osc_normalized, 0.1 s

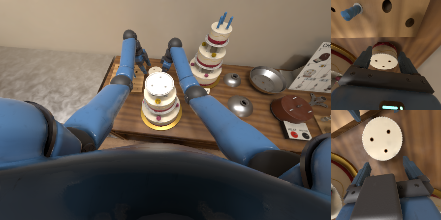R 680 82 75, 5 30 -95, 99 -16 0, 94. L 701 209 76, -5 -30 -95, 99 -17 0, 74. Base. Camera 91 7 682, 42 5 -90, 11 -99 0

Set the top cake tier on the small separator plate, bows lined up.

[0.003, 0.013, -0.066, 0.000, 0.000, 0.000, -0.52, -0.004, -0.011, -0.061, 0.000, 0.000, 0.000, -0.52, 0.000, 0.000, 0.000]
